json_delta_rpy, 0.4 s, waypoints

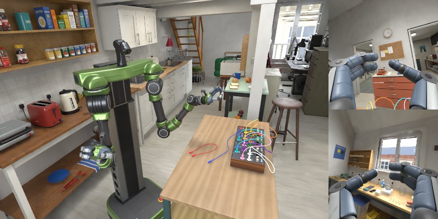R 510 -472 445, 69 -52 50, -68 -70 22, 22, tips 0 -20 130, 12 19 130, -12 19 131. L 494 471 452, 69 52 51, 69 -69 -22, 21, tips 0 20 130, 12 -18 131, -12 -18 131. Base. Camera 1151 -691 877, -68 62 -39, 69 72 -5

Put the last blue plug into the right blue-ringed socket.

{"right": {"rotation": {"roll": -0.1, "pitch": 0.0, "yaw": 0.0}, "thumb": {"thumb_x": 0.0, "thumb_y": -0.4, "thumb_z": -0.2}, "index": {"index_x": 0.0, "index_y": 0.5, "index_z": 0.1}, "middle": {"middle_x": 0.0, "middle_y": -0.2, "middle_z": -0.1}}, "left": {"position": {"x": 55.7, "y": -5.4, "z": -87.0}, "rotation": {"roll": -23.6, "pitch": 10.3, "yaw": -9.0}, "grip": 0.16, "thumb": {"thumb_x": 0.0, "thumb_y": 0.0, "thumb_z": 0.1}, "index": {"index_x": 0.0, "index_y": 0.1, "index_z": 0.1}, "middle": {"middle_x": 0.0, "middle_y": -0.5, "middle_z": 0.2}}, "base": {"forward": 0.1, "left": -0.1, "turn_left": 0.0}}
